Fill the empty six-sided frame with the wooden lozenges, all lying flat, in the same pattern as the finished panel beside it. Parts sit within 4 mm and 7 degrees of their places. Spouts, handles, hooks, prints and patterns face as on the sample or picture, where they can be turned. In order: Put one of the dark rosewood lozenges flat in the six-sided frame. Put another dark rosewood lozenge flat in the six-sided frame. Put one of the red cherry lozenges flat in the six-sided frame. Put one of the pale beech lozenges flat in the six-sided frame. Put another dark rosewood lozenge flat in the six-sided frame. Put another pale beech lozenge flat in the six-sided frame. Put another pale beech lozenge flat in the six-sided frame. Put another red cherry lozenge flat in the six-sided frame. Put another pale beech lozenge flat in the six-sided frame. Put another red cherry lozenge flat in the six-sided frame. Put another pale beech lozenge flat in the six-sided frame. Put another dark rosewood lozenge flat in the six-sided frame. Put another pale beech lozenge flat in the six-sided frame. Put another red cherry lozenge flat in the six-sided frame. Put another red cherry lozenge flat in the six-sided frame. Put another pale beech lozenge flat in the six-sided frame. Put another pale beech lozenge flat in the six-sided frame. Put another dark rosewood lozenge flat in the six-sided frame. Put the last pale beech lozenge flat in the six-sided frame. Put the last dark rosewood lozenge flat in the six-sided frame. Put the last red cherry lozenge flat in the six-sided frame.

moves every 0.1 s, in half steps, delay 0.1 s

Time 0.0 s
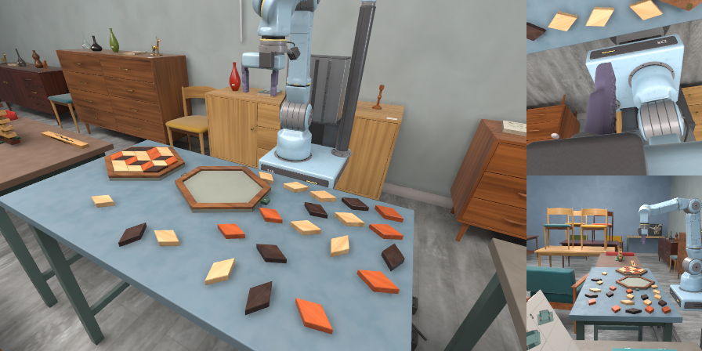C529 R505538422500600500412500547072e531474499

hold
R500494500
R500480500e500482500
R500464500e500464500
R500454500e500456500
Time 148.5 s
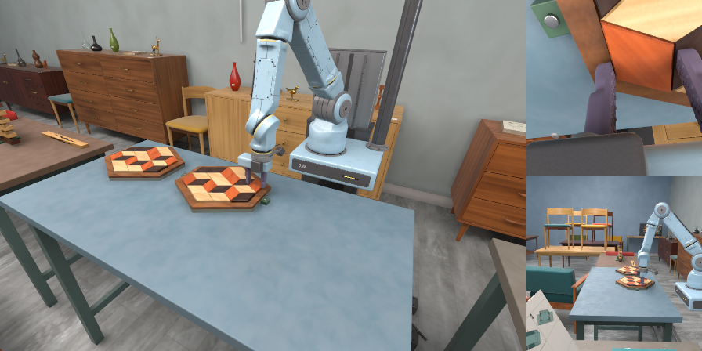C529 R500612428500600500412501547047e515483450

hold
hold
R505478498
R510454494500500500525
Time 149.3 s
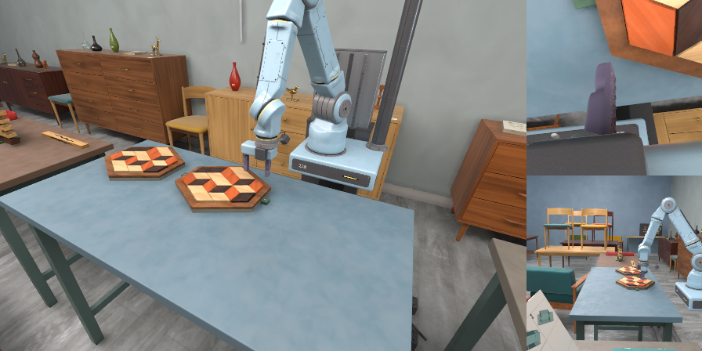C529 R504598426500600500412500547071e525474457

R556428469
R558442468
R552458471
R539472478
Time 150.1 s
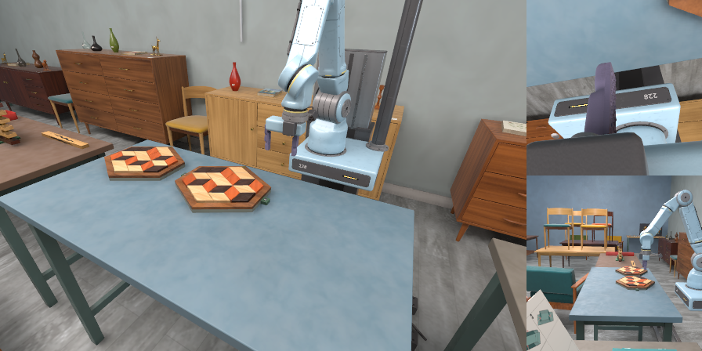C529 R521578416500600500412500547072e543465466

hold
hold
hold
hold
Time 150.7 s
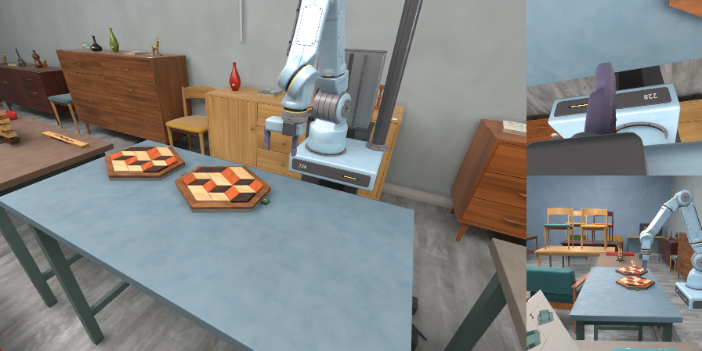C529 R521578416500600500412500547072e543465466

done
